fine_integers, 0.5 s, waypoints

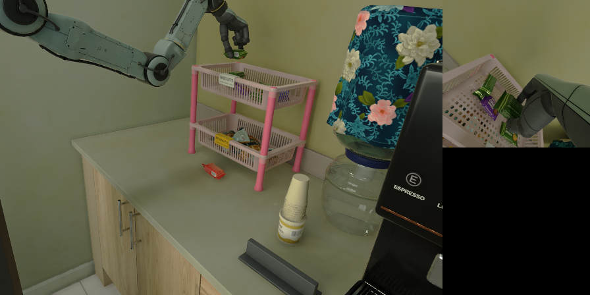R 802 -152 475, 3 -27 -96, 98 -19 9, 17, tips 19 30 149, 20 80 150, 8 52 88, -13 48 79. Base. Camera -292 -818 632, 77 49 -40, 56 -82 8
80219,-15247,47509,22509,18335,-2100,1747,1930,2956,14900,2009,8033,15045,825,5193,8767,-1343,4835,7855,0,0,0

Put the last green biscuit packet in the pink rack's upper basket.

85812,-15947,40933,22866,18818,-2954,1399,1935,3224,14862,2040,7721,14997,819,5204,8791,-1341,4834,7821,0,0,-2
